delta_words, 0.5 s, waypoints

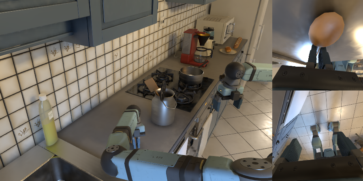R 415 546 870, 0 100 0, 97 0 23, 94. L 6 797 886, 9 92 -38, 97 0 23, 9. Camera 1717, 0 47 88, 100 -1 0

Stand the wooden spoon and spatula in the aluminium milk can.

R right 0 L right 11 up 90 near 1 tipaway 12 ccw 2 tipleft 3 close 9
